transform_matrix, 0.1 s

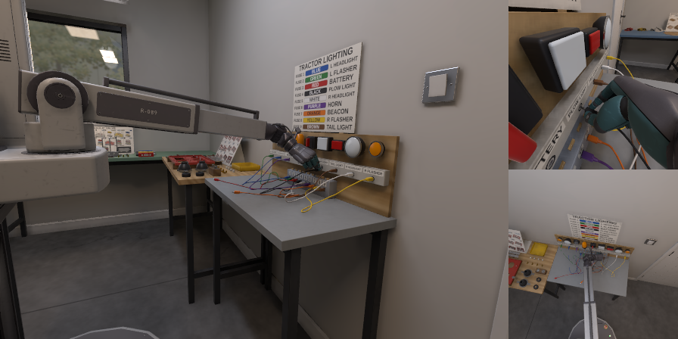R 925 -60 902, 62 -11 -78, -16 -99 0, 0, tips 18 41 121, 16 63 122, 7 32 69, -8 29 64, -17 31 56. Base. Camera 88 -805 1074, 56 81 -17, 83 -56 2
matrix: 0.766 -0.163 0.621 0.925 -0.124 -0.987 -0.106 -0.060 0.630 0.004 -0.776 0.902; gripper: 0.000; thumb: 0.018 0.041 0.121; index: 0.016 0.063 0.122; middle: 0.007 0.032 0.069; ring: -0.008 0.029 0.064; little: -0.017 0.031 0.056
base: 0.000 0.000 0.000

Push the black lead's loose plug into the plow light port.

matrix: 0.765 -0.160 0.623 0.927 -0.122 -0.987 -0.104 -0.060 0.632 0.003 -0.775 0.901; thumb: 0.020 0.061 0.111; index: 0.019 0.041 0.115; ring: -0.008 0.029 0.063; little: -0.017 0.031 0.057
